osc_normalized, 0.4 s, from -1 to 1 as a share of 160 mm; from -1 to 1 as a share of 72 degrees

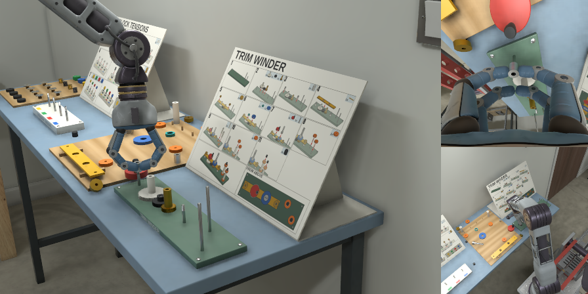R 44 -444 874, -22 11 -97, -34 -94 -3, 11, tips 18 -14 131, 18 12 131, -18 9 129, -18 -7 129. Base. Camera -1006 -37 1335, 81 -47 -35, -51 -86 -4

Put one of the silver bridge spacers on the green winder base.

[-0.005, 0.002, -0.135, -0.015, 0.005, 0.000, 1.00, 0.005, -0.006, 0.006, 0.000, 0.012, 0.006, 0.000, 0.007, 0.000, 0.000, 0.000, 0.000, 0.000, 0.000, 0.000]
